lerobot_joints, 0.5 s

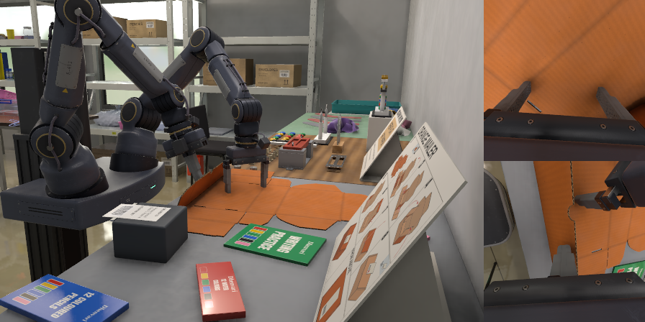R joints -24 26 13 126 -62 39 -7, 388 -54 886, 37 0 -93, 93 2 37, 0. L joints -13 46 8 92 -32 53 -3, 490 64 835, 0 0 -100, -69 -73 0, 110. Torso joints 456. Base. Camera 837 -1050 1195, -30 92 -24, 95 31 1
{"right_j1.pos": -23.8, "right_j2.pos": 26.0, "right_j3.pos": 12.5, "right_j4.pos": 125.6, "right_j5.pos": -62.1, "right_j6.pos": 38.6, "right_j7.pos": -7.1, "right_grip.pos": 0, "left_j1.pos": -13.3, "left_j2.pos": 46.5, "left_j3.pos": 8.1, "left_j4.pos": 91.9, "left_j5.pos": -31.5, "left_j6.pos": 53.2, "left_j7.pos": -2.6, "left_grip.pos": 100, "t1.pos": 456.1, "forward.pos": 0.0, "left.pos": 0.0, "turn_left.pos": 0.0}

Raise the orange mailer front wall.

{"right_j1.pos": -22.5, "right_j2.pos": 30.7, "right_j3.pos": 10.1, "right_j4.pos": 122.2, "right_j5.pos": -66.0, "right_j6.pos": 36.1, "right_j7.pos": -6.5, "right_grip.pos": 0, "left_j1.pos": -13.4, "left_j2.pos": 46.8, "left_j3.pos": 7.9, "left_j4.pos": 92.1, "left_j5.pos": -31.8, "left_j6.pos": 53.0, "left_j7.pos": -2.5, "left_grip.pos": 100, "t1.pos": 455.7, "forward.pos": 0.0, "left.pos": 0.0, "turn_left.pos": 0.0}
